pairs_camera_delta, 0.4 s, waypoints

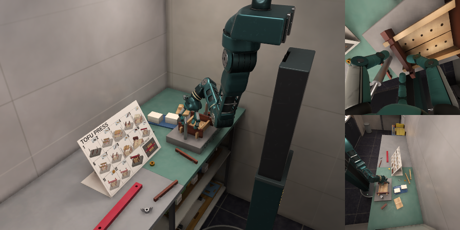R 104 45 1607, -6 89 46, 100 7 -1, 54, tips 0 -43 153, 17 10 153, -37 21 152. Base. Camera 1001, -1 -85 -53

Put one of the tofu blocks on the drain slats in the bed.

position x=+0 y=-14 z=-8 rotation rx=-0.1 ry=+0.0 rz=+0.0 grip=+1 thumb thumb_x=+0 thumb_y=+0 thumb_z=+0 index index_x=+0 index_y=+0 index_z=+0 middle middle_x=-1 middle_y=+0 middle_z=+0
